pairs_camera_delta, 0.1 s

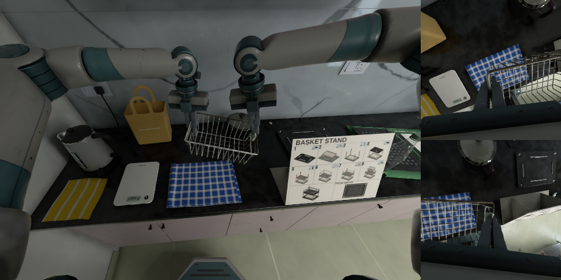R 163 -36 552, 27 64 72, 94 -3 -33, 3. L -69 -32 606, 3 72 70, 99 10 -14, 6. Base. Head 0 46. Camera 1531, 0 -69 -72

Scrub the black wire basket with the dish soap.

R: position x=-5 y=+27 z=-23 rotation rx=-2.1 ry=-0.3 rz=-0.4 grip=-3 | L: position x=-1 y=+1 z=-2 rotation rx=-0.1 ry=+1.3 rz=+0.6 grip=-6 | base forward=+0 left=+0 turn_left=+0.0 | head pan=-0.1 tilt=+0.0
